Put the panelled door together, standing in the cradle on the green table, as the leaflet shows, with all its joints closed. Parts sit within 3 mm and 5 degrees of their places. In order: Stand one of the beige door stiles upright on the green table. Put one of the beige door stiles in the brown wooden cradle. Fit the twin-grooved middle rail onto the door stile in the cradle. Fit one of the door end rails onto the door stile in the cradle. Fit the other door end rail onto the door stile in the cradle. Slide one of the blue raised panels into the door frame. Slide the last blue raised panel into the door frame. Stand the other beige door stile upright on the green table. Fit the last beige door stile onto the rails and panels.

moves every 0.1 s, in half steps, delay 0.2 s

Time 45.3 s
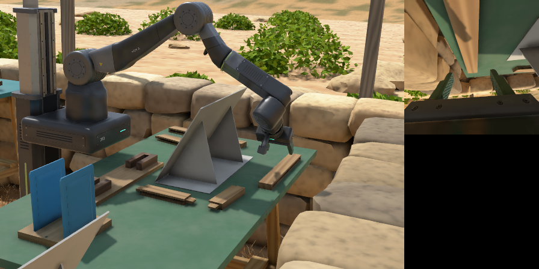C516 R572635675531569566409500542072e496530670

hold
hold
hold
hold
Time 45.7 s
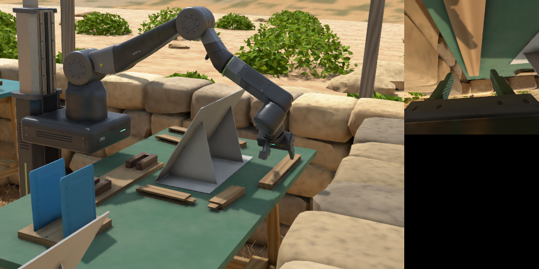C516 R573637675531569566410500543072e496530670

R497498501
R497496501
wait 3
R496518502
R497538505
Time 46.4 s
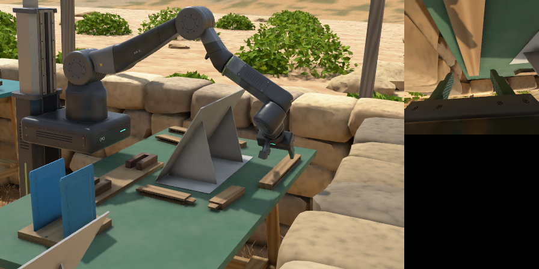C516 R572637675531569566410500543072e496530670

R499554506
R499558506
R497552505
R498538503
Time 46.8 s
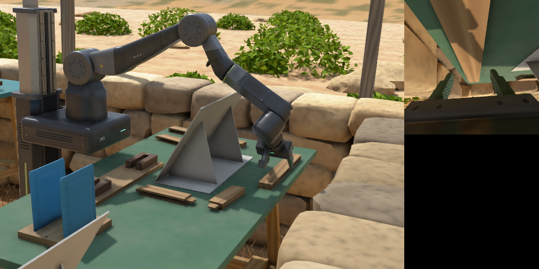C516 R572648676531569566409500542072e499538669

R499520502
hold
hold
R498498499500500500460
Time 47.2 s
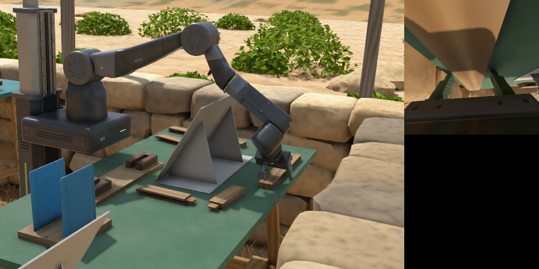C516 R572653677531569566410500543072e500542669

R498498499500500500460
R497498501500500500460
hold
R497498501500500500460
R498498499500500500490
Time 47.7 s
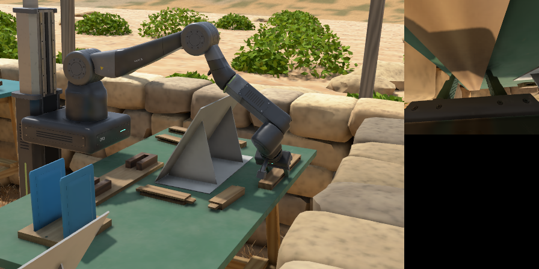C516 R572653677531569566410500543045e500542669

R499494502500500500490
R501476505500500500490
R504456516500496500500
R512450548498488499500
R518454584496480500500
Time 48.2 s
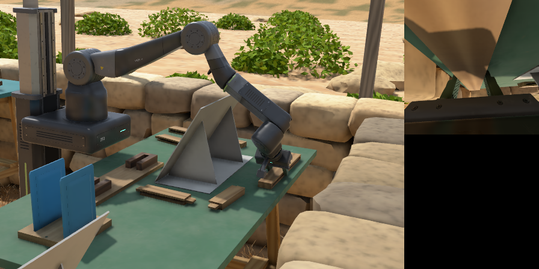C516 R573650677531569565409500542045e499538671

R513460609494466499500
R500466620492454498500
R482472619492446498500
R468476616493440496500
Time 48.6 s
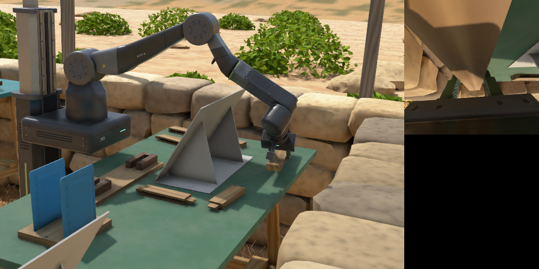C516 R575641697517572567403502523045e502534685

R454480608496436495500
R447484596498434496500
R441486583499434497500
R436490576499434497500
